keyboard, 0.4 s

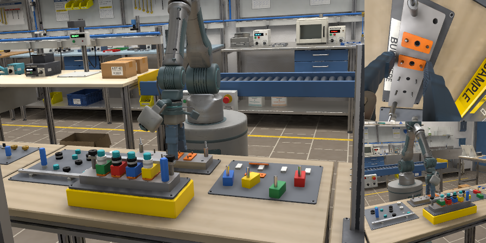R -58 454 1331, -5 99 -12, -34 -13 -93, 66. Base. Camera 496, -2 25 97, 100 6 0

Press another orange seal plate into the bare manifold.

> d22 r58 s12 q7
